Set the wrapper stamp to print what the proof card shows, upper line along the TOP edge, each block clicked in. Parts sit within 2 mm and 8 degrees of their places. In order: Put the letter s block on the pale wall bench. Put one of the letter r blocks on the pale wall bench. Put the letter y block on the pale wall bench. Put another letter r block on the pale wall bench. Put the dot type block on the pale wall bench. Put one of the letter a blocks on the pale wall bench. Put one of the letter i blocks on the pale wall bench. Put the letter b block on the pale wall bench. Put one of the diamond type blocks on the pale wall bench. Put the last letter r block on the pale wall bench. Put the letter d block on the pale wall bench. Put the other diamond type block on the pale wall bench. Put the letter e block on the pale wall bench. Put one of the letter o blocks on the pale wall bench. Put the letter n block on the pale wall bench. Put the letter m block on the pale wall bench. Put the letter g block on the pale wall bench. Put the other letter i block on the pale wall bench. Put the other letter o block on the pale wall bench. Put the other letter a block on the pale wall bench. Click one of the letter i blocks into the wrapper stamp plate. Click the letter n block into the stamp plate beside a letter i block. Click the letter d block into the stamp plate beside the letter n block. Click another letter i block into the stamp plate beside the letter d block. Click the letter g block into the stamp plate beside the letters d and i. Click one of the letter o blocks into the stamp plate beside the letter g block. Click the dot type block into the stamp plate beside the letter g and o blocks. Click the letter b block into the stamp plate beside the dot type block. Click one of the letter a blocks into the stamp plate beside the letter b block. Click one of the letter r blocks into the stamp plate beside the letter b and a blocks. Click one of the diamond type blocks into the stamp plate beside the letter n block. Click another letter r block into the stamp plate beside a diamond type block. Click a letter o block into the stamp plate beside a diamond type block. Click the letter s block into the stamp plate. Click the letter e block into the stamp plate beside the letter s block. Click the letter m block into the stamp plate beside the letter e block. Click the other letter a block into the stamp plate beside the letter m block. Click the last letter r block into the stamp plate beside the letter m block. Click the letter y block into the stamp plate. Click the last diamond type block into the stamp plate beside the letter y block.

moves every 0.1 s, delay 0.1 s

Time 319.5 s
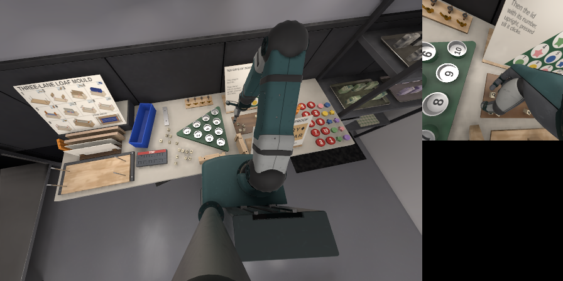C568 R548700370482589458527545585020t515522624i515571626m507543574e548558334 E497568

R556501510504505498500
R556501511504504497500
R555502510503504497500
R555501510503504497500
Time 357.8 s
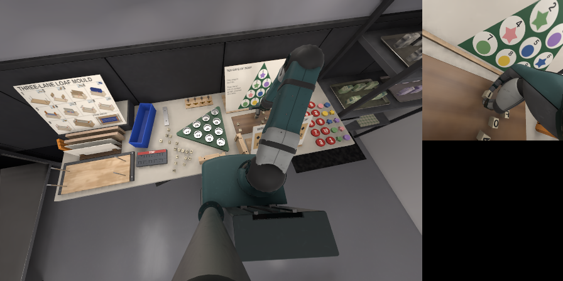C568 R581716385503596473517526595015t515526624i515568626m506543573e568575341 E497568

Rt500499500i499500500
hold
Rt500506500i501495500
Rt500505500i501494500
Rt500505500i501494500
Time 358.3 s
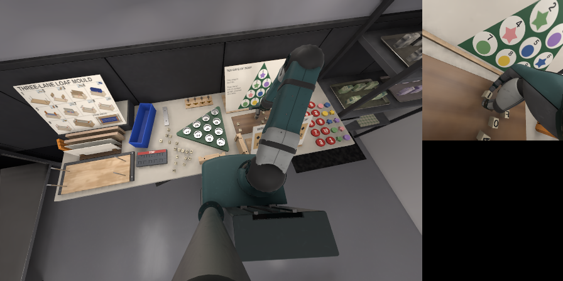C568 R581716385503596473517526595008t515530624i516563626m506543574e568575341 E497568

Rt500505500i500495500
Rt500502499i500497499
Rt500506498i500494498m500500499
Rt501509497i502490497m500500497
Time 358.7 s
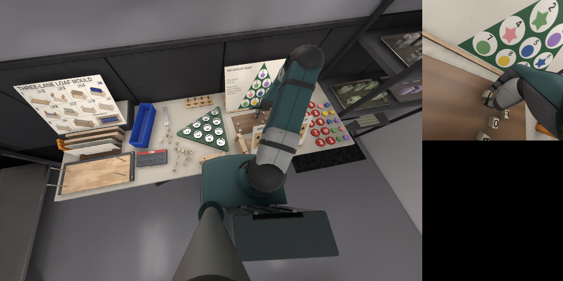C568 R581716385503596473517526595006t515532624i515562625m506543574e568575341 E497568

Rt501510497i502490497
R500498500i502490497m500500497
R500490500t501510498i501490497m500500497
R498480499500499500500m500500497
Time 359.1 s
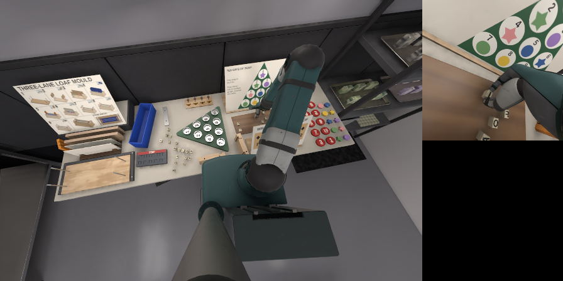C568 R581714385503596473517526595005t515532624i516561625m507544570e568574340 E497568

R490472495499495499500m500500497
R480470491497490498500
R469477485496484497500m500500497
R460486481495479497500
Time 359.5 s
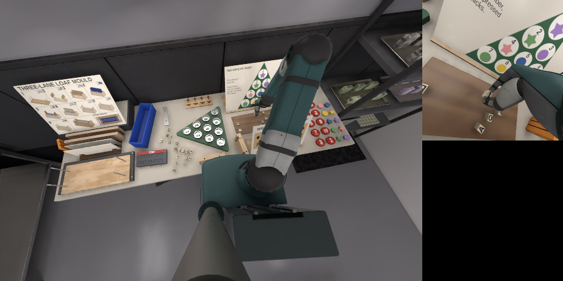C568 R571702380511595471500529596005t515533624i515561626m507544566e562563336 E497568

R455493478494476496500
R453496477494475496500m500500497
R453498478495475496500
R454499478495475497500
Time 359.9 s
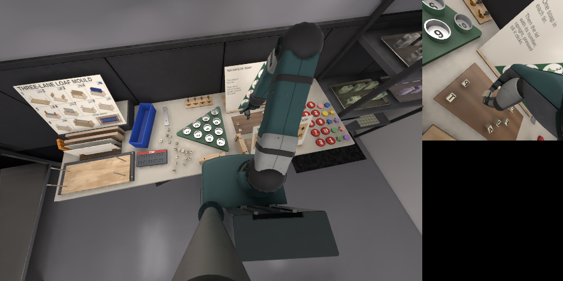C568 R555700371526592471470536588005t515533624i515561626m507544564e550557334 E497568

R455499478495474497500m500501499
R456500478496474497500
R457500479496474497500
R458500479496474497500
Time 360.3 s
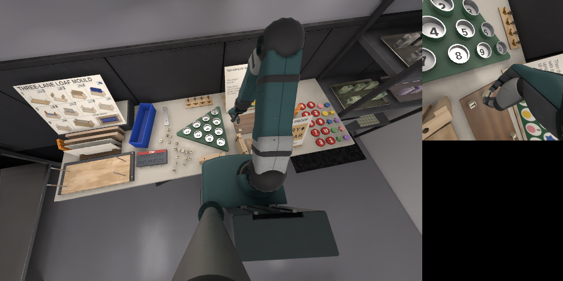C568 R537700362541589479441544568005t515533624i515561626m507545563e537555332 E497568

R459501479497475497500
R459501478497475497500
R460501479497474497500
R461501479497474497500
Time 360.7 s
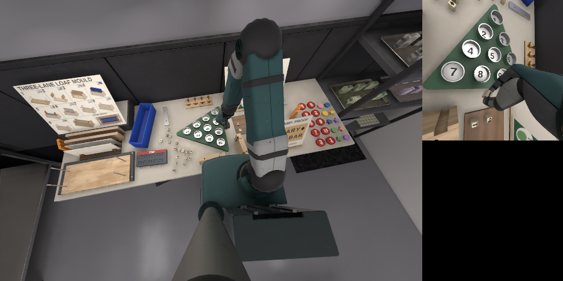C568 R521700353551586494422549539005t515533624i515561626m507545563e524554329 E497568

R462501479497475497500
R462501479497475497500
R463501479498474497500
R463501479498474497500
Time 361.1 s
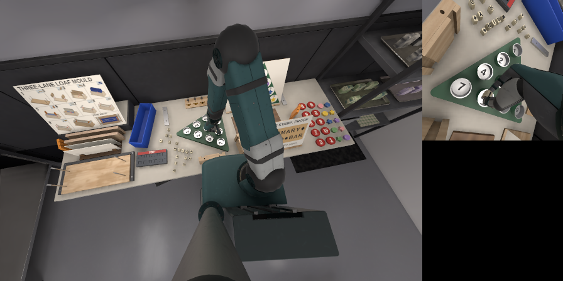C568 R506700345554583512416554505005t515533624i515561626m507545563e512555323 E497568

R464501478498474497500
R464501478498474497500
R464501478498475497500
R464501479498475497500
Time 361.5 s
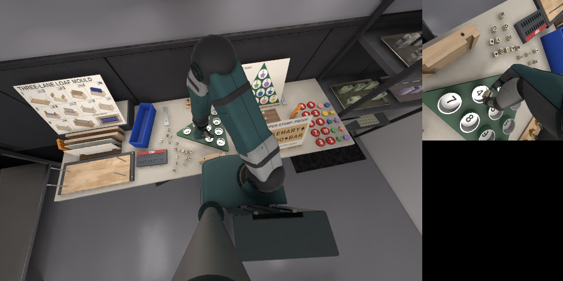C568 R490700336550581530424558471005t515533624i515561626m507545563e500556316 E497568

R464501479498474497500
R463501478498474497500
R463502478498475497500
R463502478498475497500
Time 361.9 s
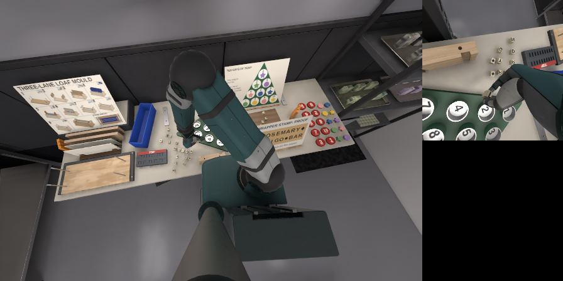C568 R474701327539580546444560443005t515533624i515561626m507545563e489558307 E497568

R462502478498474497500
R461503478498474497500
R461505477498475497500
R461506478498476497500
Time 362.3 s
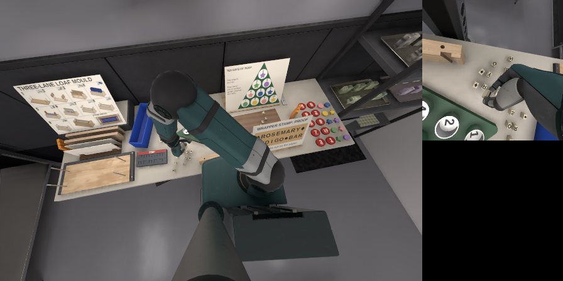C568 R456702317523580556474560424005t515533624i515561626m507545563e480562297 E497568

R464508480498478497500
R468511483498480498500
R476515487499485499500
R483519491499490499500
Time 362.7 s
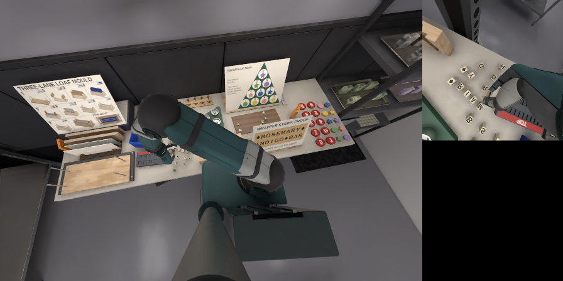C568 R441708309508581558501558419005t515533624i515561626m507545563e472570290 E497568

R491519496499494499500
R497518499
R500515500
R500511500
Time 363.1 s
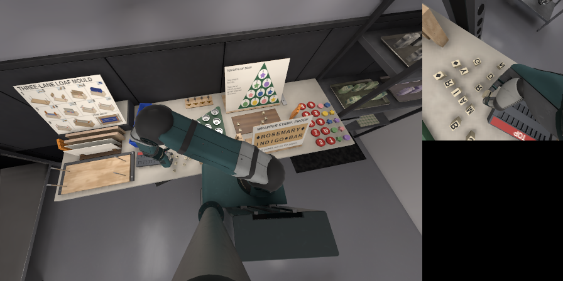C568 R439715308507581558504558419005t515533624i515561626m507545563e468577290 E497568

R501508500t500509497
R501506500500500501500
hold
hold
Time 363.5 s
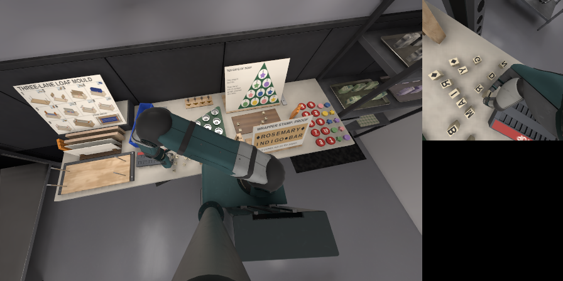C568 R439718308507581558504558419005t515532624i515561625m507545563e467579290 E497568

hold
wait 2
Rt500505499i501495499
Rt500499500i500499500
Rt500498500i500502500
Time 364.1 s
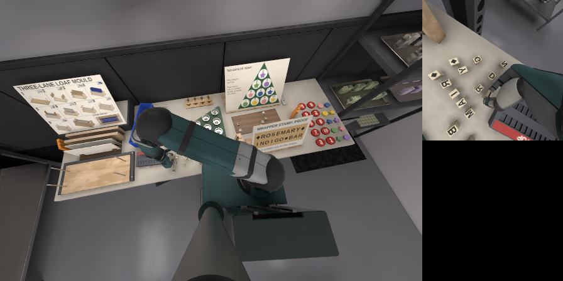C568 R439718308506581558504558419006t515532624i516562626m507545563e467579290 E497568

Rt500496500i500504500
Rt500491500i499510500m500500502
Rt500491500i499511500m500497504
Rt500494500i499512500m500499507
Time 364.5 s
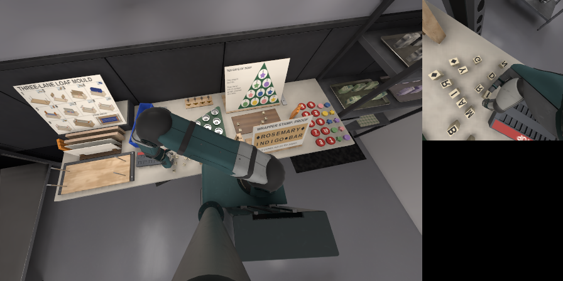C568 R439718308506581558504558419015t515524624i516565625m507544564e467579290 E497568

Rt500498500i499512500
R500501500i499512500m499500506
Rm499500505
R500495500i499511501m500500502
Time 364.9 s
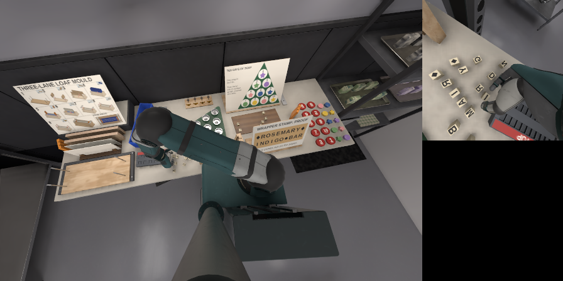C568 R439718308506581558504558419019t515522624i516569623m506543572e467579290 E497568

R500485500i499511502m500501502
R505476502500503501500
R513472506501508502500i500496501
R524475511501515503500i500493500
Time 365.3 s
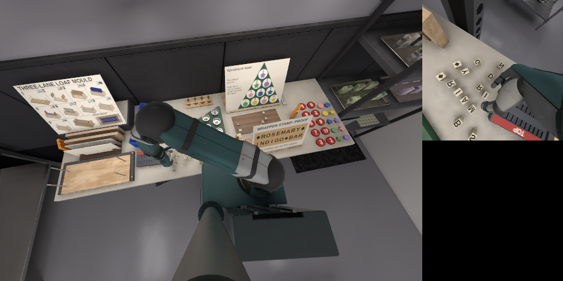C568 R442708309508581559499559419024t515522624i515579626m506544574e472570291 E497568

R534482517502520504500i500493500
R541488521502524505500
R544492523502526505500
R546494524502526505500
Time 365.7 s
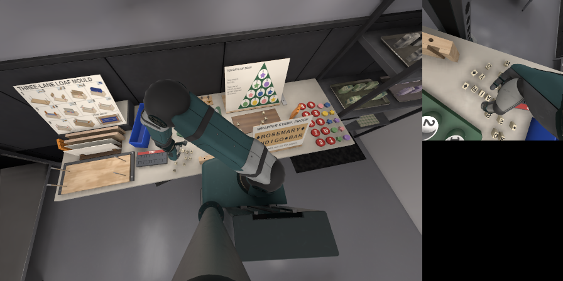C568 R459702318522580556467560427021t515522624i515572626m506544574e481561298 E497568

R547495525502526505500i500499500
R547496526503526505500
R548496526503526505500
R548497526503526505500
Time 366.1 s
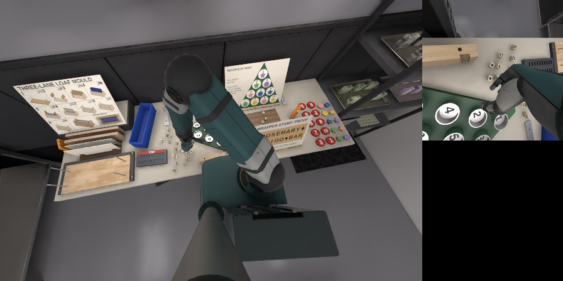C568 R480701329537580547437559449021t515522624i515572626m506544574e493556308 E497568

R548497526503526504500
R548497526502526504500
R548497526503526504500
R549497526503526504500
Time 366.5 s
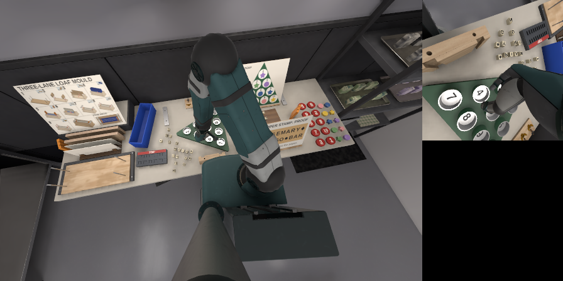C568 R503699340549582531418555485021t515522624i515572626m506544574e506553319 E497568

R549497526503526503500
R550497525503525503500
R551497525504526503500
R552498525504526503500
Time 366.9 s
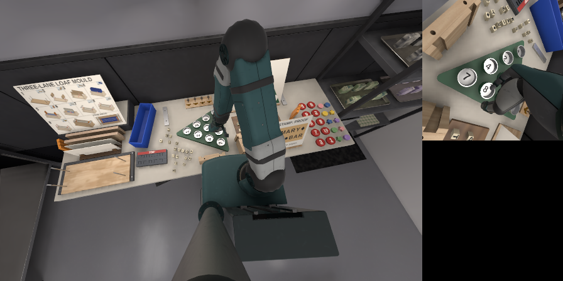C568 R521698349553583516416551517021t515522624i515572626m506544574e522552326 E497568

R552498525504526503500
R553498525505526503500
R554498524505525503500
R555499523505525503500
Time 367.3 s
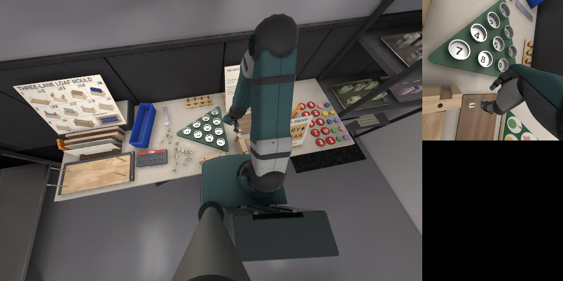C568 R545697360552586499429544555021t515522624i515572626m506544574e539552330 E497568

R556500522505525503500
R556501521505525503500
R556502520505525503500
R554504518505524503500
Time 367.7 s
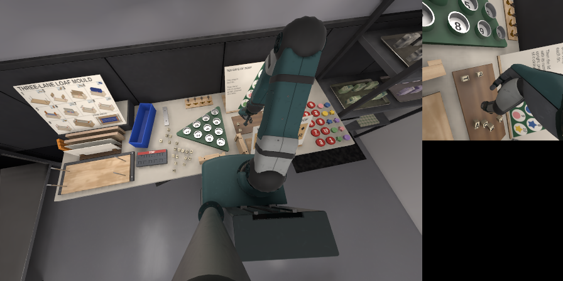C568 R565698368545588487450537579021t515522624i515572626m506544574e554555331 E497568

R551506515506523503500
R545508512505521503500
R537509509504517502500
R528509507504513502500
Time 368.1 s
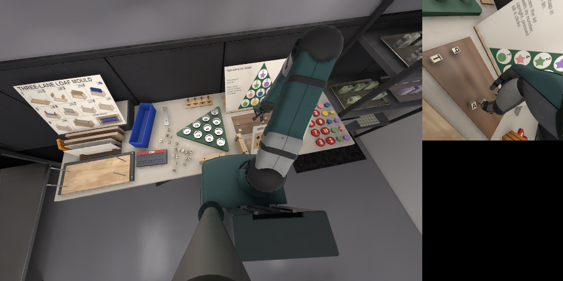C568 R583701373536591480476529593021t515522624i515572626m506544574e566560332 E497568

R521509505503510501500
R515510502502507501500
R511511501502505500500
R506510501501503500500
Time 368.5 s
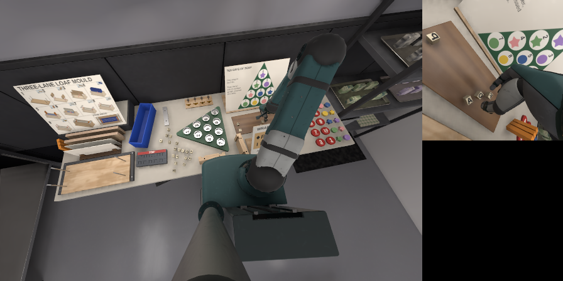C568 R590706374531593480487525596021t515522624i515572626m506544574e571565334 E497568

R503508501
R502506500
hold
hold
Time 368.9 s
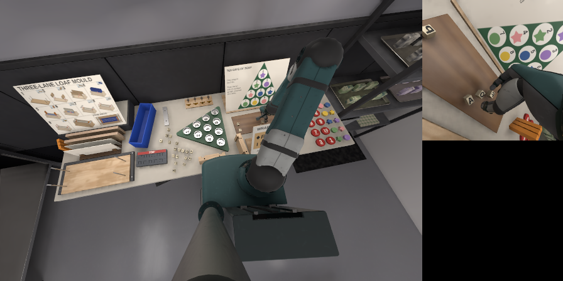C568 R591708375531593480488525596021t515522624i515572626m506544574e572567335 E497568

hold
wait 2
R500507500500501500500t500502500i500497500
R500514499t501506499i501493499m500500499
R500514500t500501500i500498500m500500501
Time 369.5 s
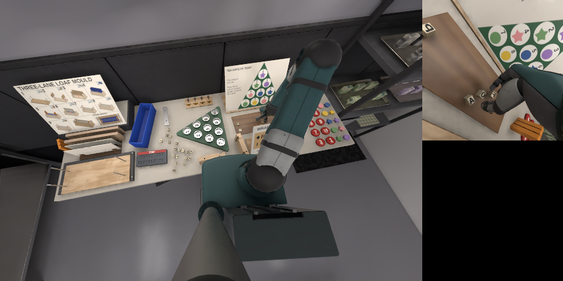C568 R591712374531593479488525596016t515525624i516568625m506544573e572569336 E497568

R500511500t501505499i501495499m500500499
R500509499t500499500i500499500m500500501
R500507500t500504499i500495499m500500499
Rt500500501i499501501m500500501
